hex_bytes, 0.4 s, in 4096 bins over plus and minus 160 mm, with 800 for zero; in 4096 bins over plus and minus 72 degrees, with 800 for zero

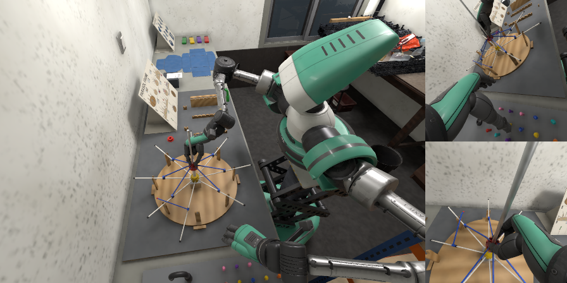R -94 644 492, -12 91 -41, -96 0 28, 2, tips 15 34 124, 16 57 125, 7 45 64, -10 41 57, -22 42 51. L 90 650 181, 0 100 -1, 68 -1 -73, 96, tips 15 12 123, 21 -106 124, 4 -106 125, -12 -107 122, -28 -104 102. Base. Camera 826, -1 73 69, 100 2 0

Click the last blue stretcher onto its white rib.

8078027FA80D8007E5FFF8008008008008008008008008007FB8217E9800800800800800800800800800000800800800800800800800800800800800800800800800800800800
